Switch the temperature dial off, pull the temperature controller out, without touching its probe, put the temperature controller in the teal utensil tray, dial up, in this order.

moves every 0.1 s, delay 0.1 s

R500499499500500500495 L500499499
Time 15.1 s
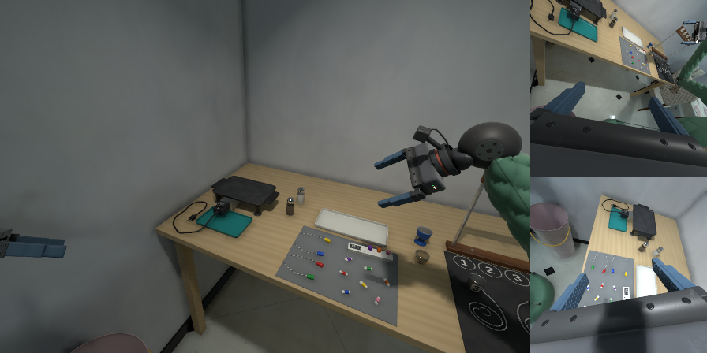C527 R571573384438564546521458588110e663628294 L399585342574552542566456439110e316612214

R495500502500499500500
R487502507501497499489
R478505514502495499500
R470507519503494499489
R463509524503492499500 L499499498
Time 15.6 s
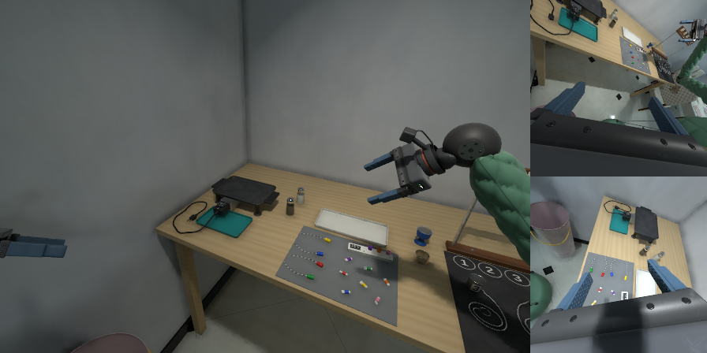C527 R565575388437564543516456588086e664625297 L399585342574552542566456439110e316612215

R458511527503490498489
R457512527503489497500
R459511526504488497500
R463509523504488497489e504452532
R471508519503490498500e502457527
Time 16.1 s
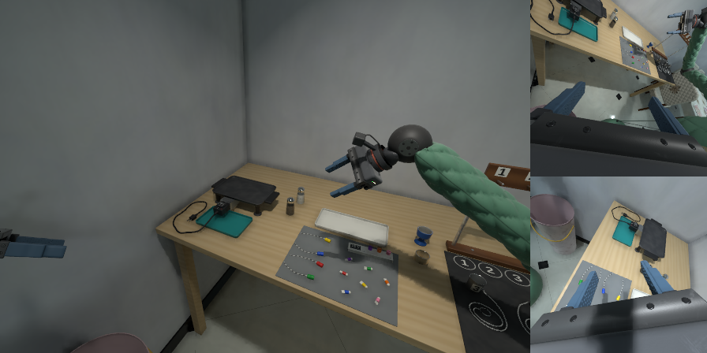C527 R544581403432565534497451587064e666607312 L399585342574552542566456439110e316612214

R476507516503492498500e490486527 L500498498
R478507513503492498500e472525531
R474508516503490498493e459540537
R469509520503488497500e456534540
R464511523504486496500e453526543
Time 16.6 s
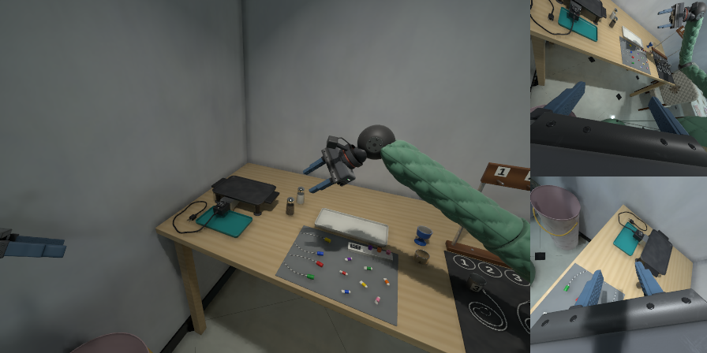C527 R528587413430567524477448582056e654608331 L399585342574552542566456439110e316612214

R461513524505485494500e450522543
R460513524506483494500
R461513524506483494500
R463514523506483493500
R465514523506483493500
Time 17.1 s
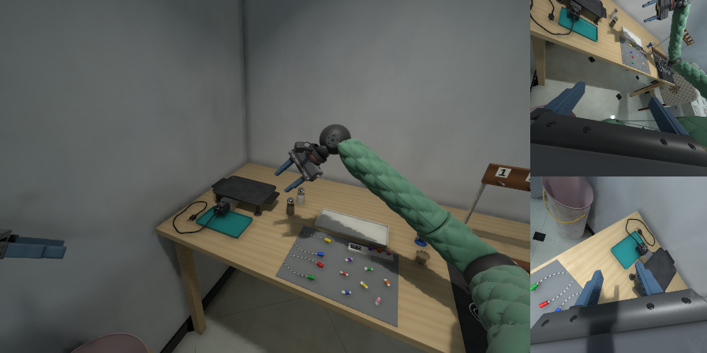C527 R511594425432573511452445568056e635615347 L400585341574552542566456439110e316612213

R467514522506483493500
R468515522506483493500
R469514521507483493500
R470514521507483493500
R472514520507483493500
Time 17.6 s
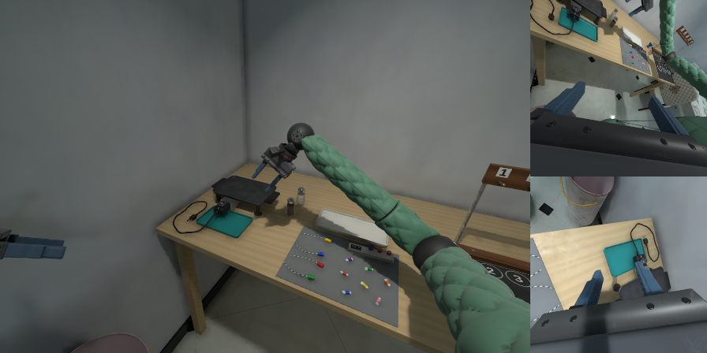C527 R494602437440580499427446543056e613615362 L400585341574552542566456439110e317612213

R472515520506483492500
R473515520506483492500
R474515520507484492500
R475515519507484492500
R475515519507484491500
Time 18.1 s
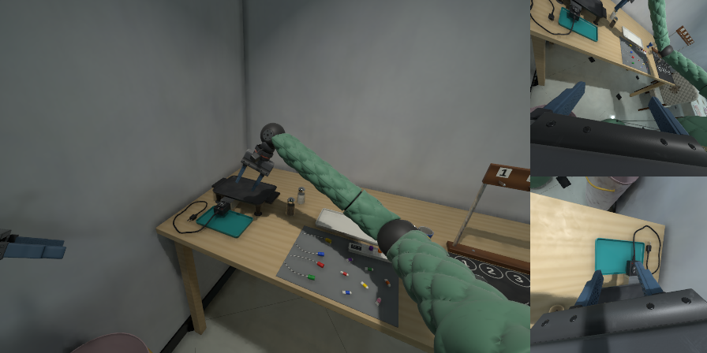C527 R478612449455589492411456509056e589610374 L400585341574552542566456439110e317612212

R476515519507484491500
R476517519507484491500
R477517519506484491500
R478518519506484490500
R479518519507485490500
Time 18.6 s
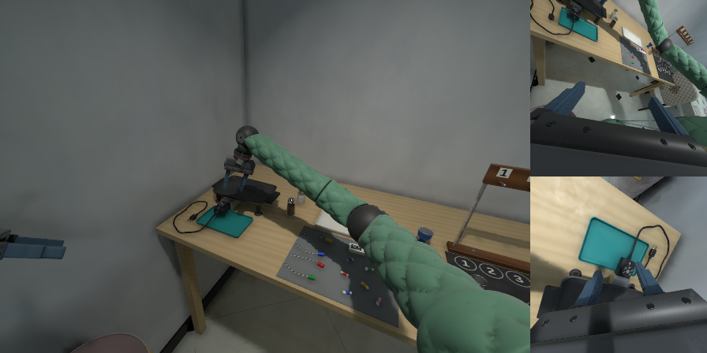C527 R466620458472595491407470481056e574604380 L400585341574552542566456439110e317612212

R479519518507485490500
R480520518507485489500
R481520517506486489500
R483520516506487490500
R487517512505489492500
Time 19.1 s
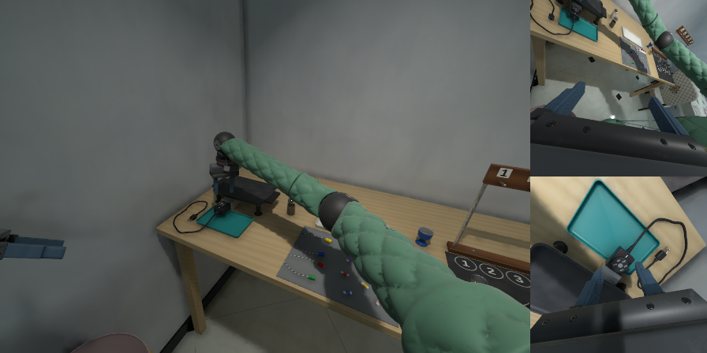C527 R455631468492600496412491454056e553596384 L400585341574552542566456439110e317612212

R492511508504493494500
R497505504
R500501500501499499500
hold
hold
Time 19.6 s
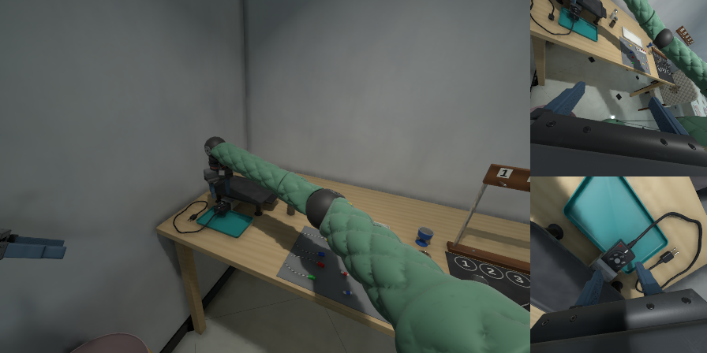C527 R452636471500600500416500445056e544593384 L400585340574552542566456439110e317612212

hold
hold
R502498499
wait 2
R502498498
hold
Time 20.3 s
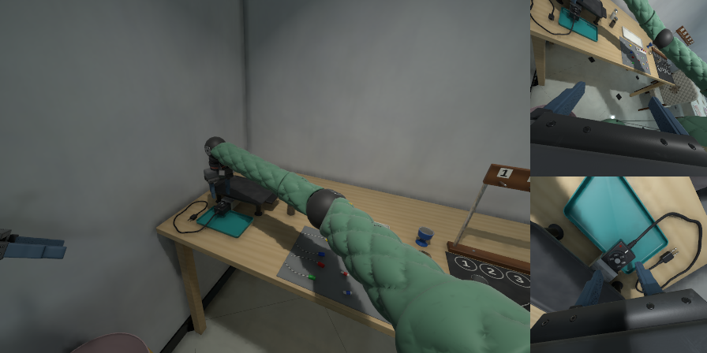C527 R452636471500600500416500446056e544593384 L400585341574552542566456439110e317612212

hold
R501503499
R501511499
R502518499
R503521499e491506497
